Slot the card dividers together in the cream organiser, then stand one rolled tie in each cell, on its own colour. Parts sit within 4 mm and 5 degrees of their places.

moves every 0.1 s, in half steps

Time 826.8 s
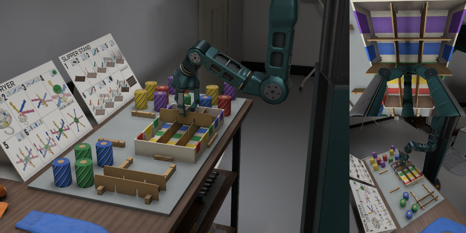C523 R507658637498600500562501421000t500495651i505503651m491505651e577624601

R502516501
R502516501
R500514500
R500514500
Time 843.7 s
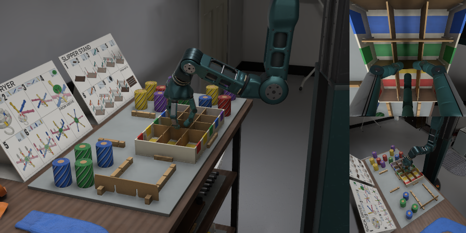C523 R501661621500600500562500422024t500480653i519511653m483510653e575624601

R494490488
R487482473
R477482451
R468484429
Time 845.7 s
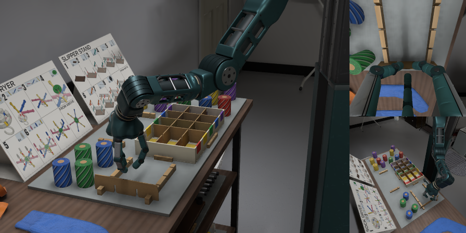C523 R464655539500600501563500422023t500480653i518510653m483510653e528598564

R493500482
hold
R500500500
hold
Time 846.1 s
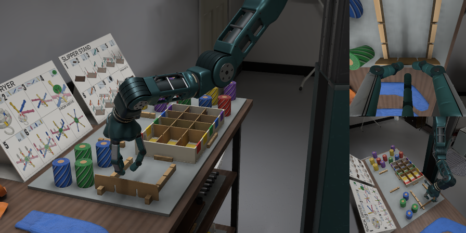C523 R463655537500600500563500422023t500480653i518510653m483510653e527596563

R500502500
R500514500
R500528500
R500538500
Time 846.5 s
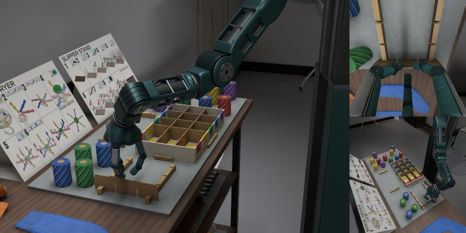C523 R463658537500600500563500422023t500480653i518510653m483510653e527595562

R498540499
R498532499499500502500
R500522500
R502512501
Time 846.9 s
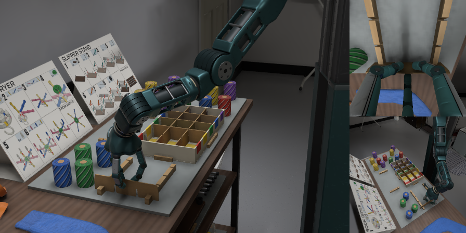C523 R463666536500600500563500422023t500480653i518510653m483510653e526594562

hold
hold
Rt500506500i495497500m505497500
hold
Rt500506499i494497499
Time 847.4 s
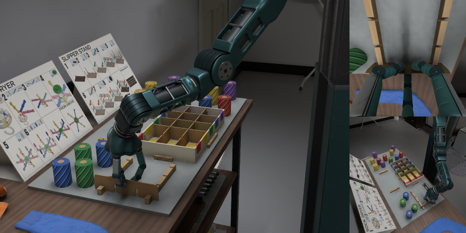C523 R463666536500600500563500422016t500485653i515508653m486508653e526594562

Rt500506499i494497499m505497499
Rt500506500i495497500m505497500
Ri495497500m505497500
Rt500499500i495497500m500500499
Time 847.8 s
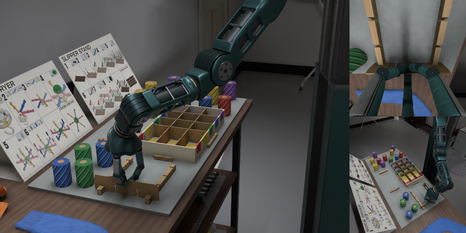C523 R463666536500600500563500422005t500490653i509505653m490506653e526594562

Rt500499499i494497499m500500499
Rt500514493i485491490m517490490
Rt500526484i471483474m532482475
Rt500534475i463478458m541476459
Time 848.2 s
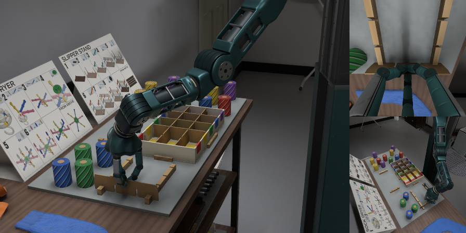C523 R463666536500600500563500422000t500493651i506503652m491505652e526594562

Ri463479460m540477460
R500490500t500531476i464479461
R500474500
R499450502
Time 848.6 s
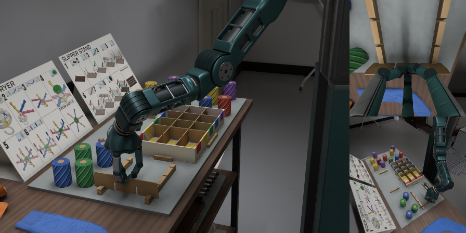C523 R463663536500600500563500422000t500494651i505503652m491505652e526595562

R500426503
R505416514
R515428533
R527450557
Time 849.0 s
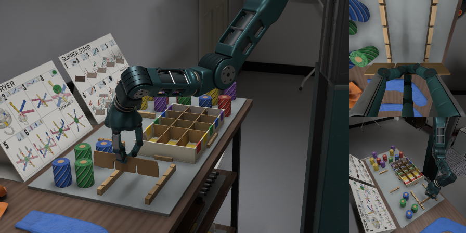C523 R464647540499600499563500422000t500494651i505503652m491505652e529599565

R536476579500500497500
R541496592
R543506596498500499500
R545510595
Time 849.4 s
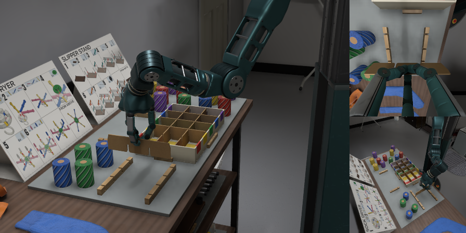C523 R473645558500600498563499422000t500494651i505503652m491505652e537610577

R543510594
R542510595500500497500
R542510595
R543510594498500499500
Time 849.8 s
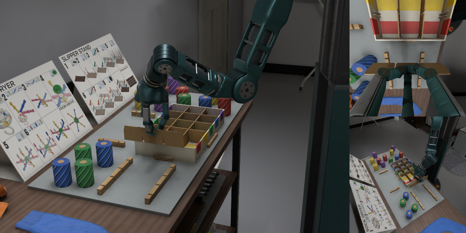C523 R483647579501600497563497422000t500494651i505503652m491505652e548618589

R543512594
R541510590
R539508583500500497500
R534508569
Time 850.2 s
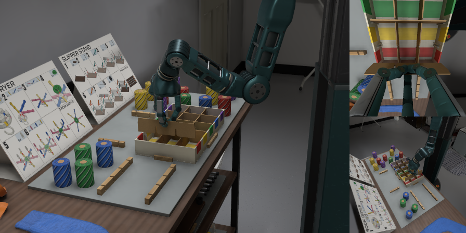C523 R492649598502600496563496422000t500494651i505503652m491505652e559622598

R522506548
R513504529
hold
hold
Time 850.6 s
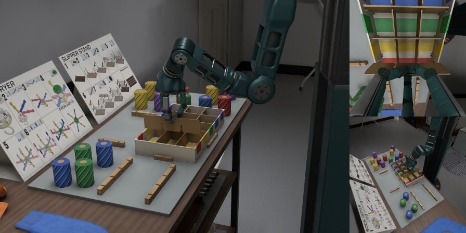C523 R495650606502600496563495422000t500494651i505503652m491505652e563623600

hold
hold
R500502500
R500506500501500498500
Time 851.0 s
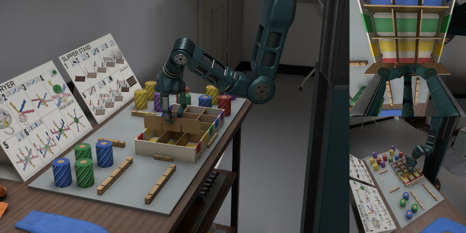C523 R495650606502600496563496422000t500494651i505503652m491505652e563623600

R500510500
R500512500
R500512500
R500510500
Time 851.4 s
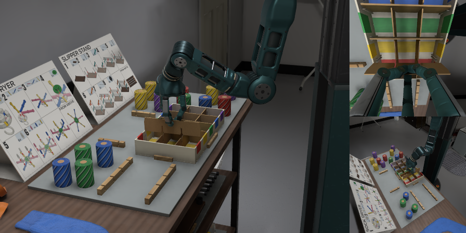C523 R495652606503600497563495422000t500494651i505503652m491505652e564623600

R499508502
R496508502
R500508500502500504500
R504506498502500507500
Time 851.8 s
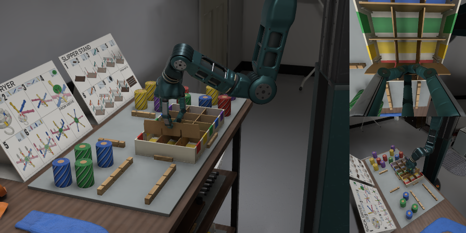C523 R495654606502600497563497422000t500494651i505503652m491505652e565623600

R504504498
hold
hold
hold
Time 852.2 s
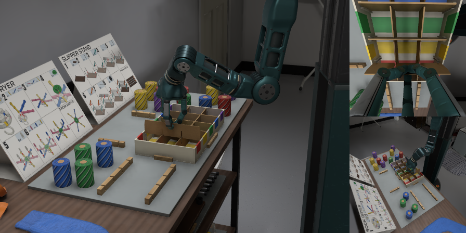C523 R496655606500600498563498422000t500494651i505503652m491505652e567623600

R500502500
R500506500
R500510500
R500512500
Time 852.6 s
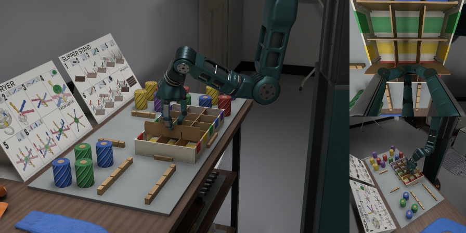C523 R495656606500600498563498422000t500494651i505503652m491505652e567623600

R500512500
R500514500
R500514500
R500514500
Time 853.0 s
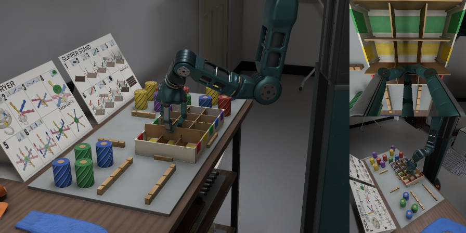C523 R495659606500600498563498422000t500494651i505503652m491505652e568623600

R500514500
R500514500
R500514500
R500514500
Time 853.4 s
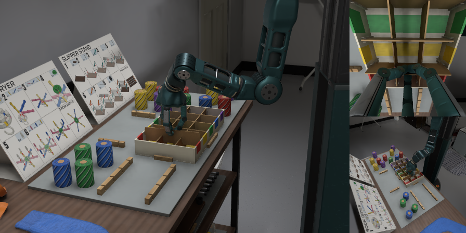C523 R495661606500600498563498422000t500494651i505503652m491505652e569623600

R500512500
R500512500502500501500
R500512500
R500512500
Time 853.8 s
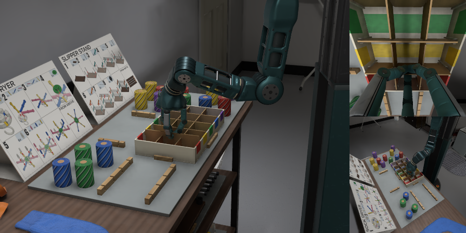C523 R495664606500600498563499422000t500494651i505503652m491505652e570623600

R500512500
R500512500
R500512500
R500514500
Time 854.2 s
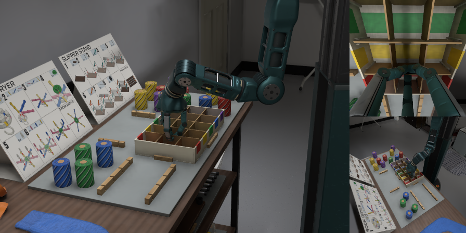C523 R495666606499600498563499422000t500494651i505503652m491505652e570623600

R500514500
R500516500
R500520500
R500524500
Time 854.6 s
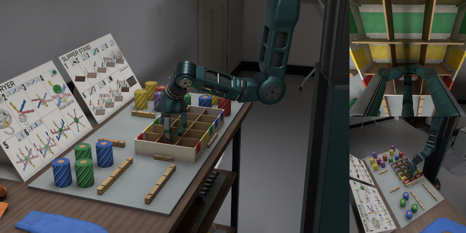C523 R495667606499600498563500422000t500495651i505503651m491505652e571623600

R497502500500500500500
R498502499500500497500
R497504500
hold
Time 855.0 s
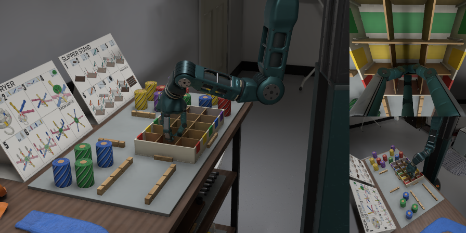C523 R495666606500600498563499422000t500494651i505503651m491505652e570624600

hold
hold
R497500500
hold
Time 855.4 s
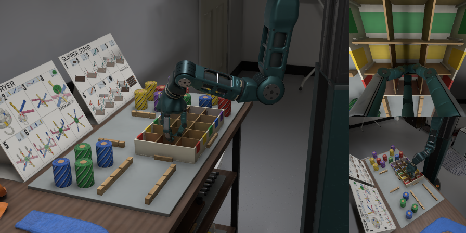C523 R495666606499600498563499422000t500494651i505503651m491505652e570623600

hold
R500500500
hold
Rt500526480i468481467m535480467
Rt500511492i483490486m520488485
Rt500495500i503502499m502499498
Rt500489501i509505501m496503500
Rt500489502i510506502m495503501
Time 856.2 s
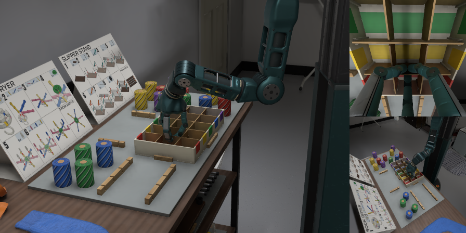C523 R495666606500600498563499422008t500487651i510506651m489506652e570623600

Rm497502501
R500486500t500493501i510506502m494503501
R503464500i510506501
R503464500i507504501m497502500
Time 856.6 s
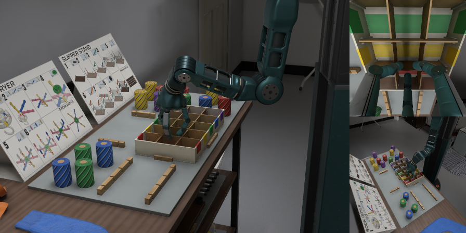C523 R495662606499600498563499422026t500479652i520512653m483510653e570623600

Rt500500501i500500499
R500498500t500502500i497498500
R500500500
hold
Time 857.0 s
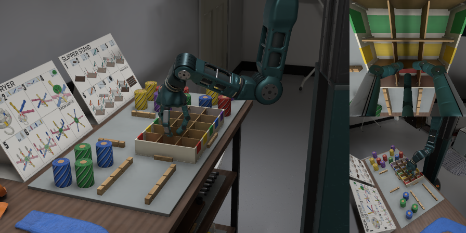C523 R495661606500600498563499422024t500480653i519511653m483510653e569623600

hold
R486490495500496500500
R469478488500490500500
R443476476502482501500
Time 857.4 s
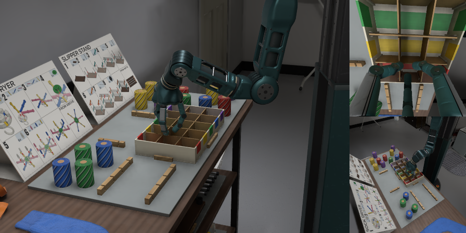C523 R491658604500600498567499426024t500480653i518510653m483510653e566623600

R421480469502474504500t500498500i502501500m498501500
R407486464502470504500t500492500i506504500m493504500
R404488462502468504500t500487500i511506500m488507500
R402490461502468504500t500485500i513508500m486508500
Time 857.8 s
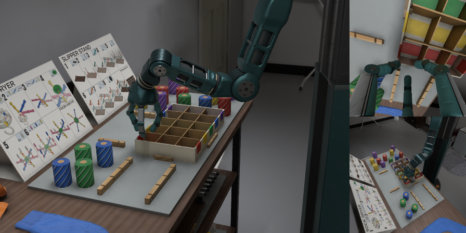C523 R471655596498600500582502443042t500470653i525514653m475514653e550619597

R402492461502468504500t500489500
R402492461502466504500
R401492462501466506500
R401492462501468506500
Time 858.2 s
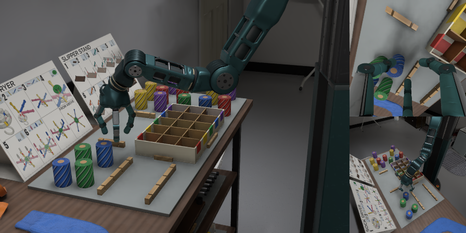C523 R449653588495600501594505465059t500462653i532519653m467519653e534611593

R404492462501468506500
R410492464502470504500
R419494468502474504500
R441496476501480506500
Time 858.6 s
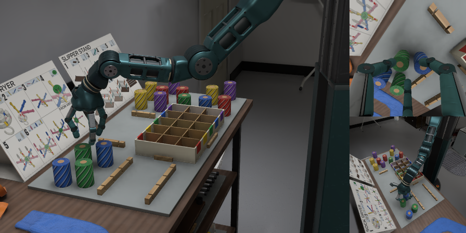C523 R430651580493600501599507486059t500462653i533519653m467519653e518599590

R461496486499486504500
R482498494
hold
hold
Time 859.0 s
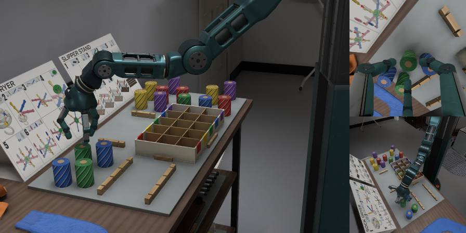C523 R427651579492600501599508490059t500462653i533519653m467519653e513594589

hold
R498516499
R498530499500498500500
R501536498
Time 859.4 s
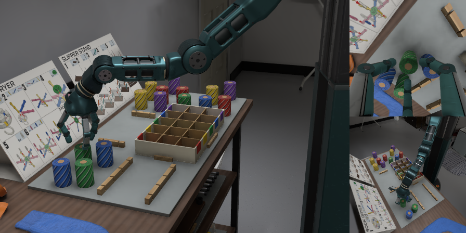C523 R426655579492600501599508491059t500462653i533519653m467519653e513594589

R500536500t500503500i496498500m503498500
R500530500t500505500i495497500m505497500
R500518500t500505500i495497500
R500508500t500505500i494497500m505497500
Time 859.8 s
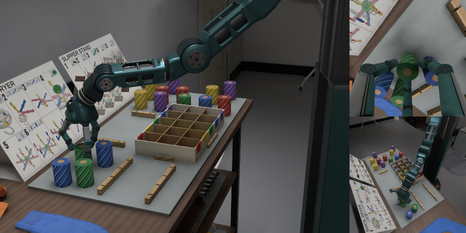C523 R426661579492600501599508491049t500467653i528516653m471517653e513593589

R500502500t500505500m505497500
Rt500502499i497498498m503499499
R500498500t500506498i492495496m508496497
R500482500t500510496i487492494m513493494
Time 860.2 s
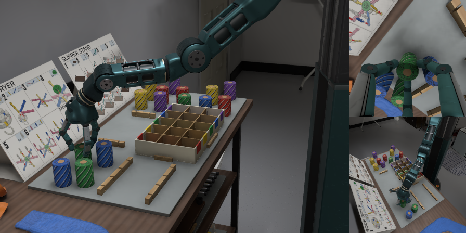C523 R427660579492600501599508491046t500468652i526515652m473516653e513593589

R500460500t500511496i485491494m514492494
R500434500
R502414501i486492495
R510410507500502500500
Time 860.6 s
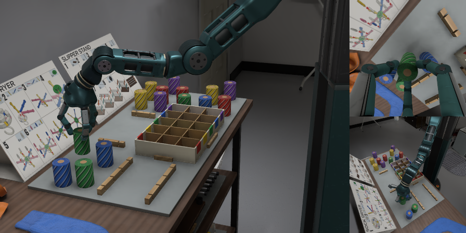C523 R427645579491600501599509490043t500470651i525514652m473515652e514594589

R522418514500506500500i488493495m514492495
R543442526500512500500
R564466542501516498500
R579492551501520498500
